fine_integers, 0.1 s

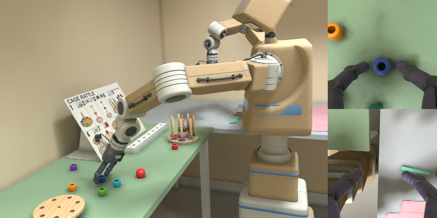R 331 -329 201, 0 0 -100, 0 -100 0, 60, tips 0 -39 146, 0 38 147. L 558 412 21, 53 0 -85, 0 -100 0, 42, tips 0 29 146, 0 -29 147. Base. Camera -51 1206 495, 39 -89 -24, -92 -39 -7
33095,-32935,20138,-31396,-11,-71,6045,0,-3915,14625,0,3790,14654,55753,41188,2084,-30159,25,-8681,4161,0,2927,14592,0,-2894,14674,0,0,0

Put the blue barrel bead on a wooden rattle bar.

33107,-32928,20132,-31396,-9,-67,6036,0,-3895,14624,0,3829,14658,55771,41186,2088,-30161,25,-8688,3320,0,2327,14592,0,-2294,14674,-11,-23,-1
